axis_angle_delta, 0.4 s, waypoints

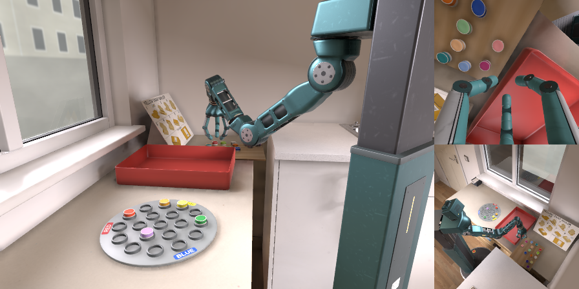R 590 48 936, -1 1 -100, -76 65 1, 37, tips 0 -27 153, 23 13 152, -23 13 153. Base. Camera -394 735 1239, 79 -55 -27, -58 -82 -1

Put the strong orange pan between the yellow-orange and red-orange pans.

position: 6.8 -13.6 -2.2; rotation: -0.01 -0.03 -1.00 18.8; gripper: 3.7; thumb: 0.0 0.0 0.0; index: 0.0 0.0 0.0; middle: 0.0 0.0 0.0
base: 0.0 0.0 0.0
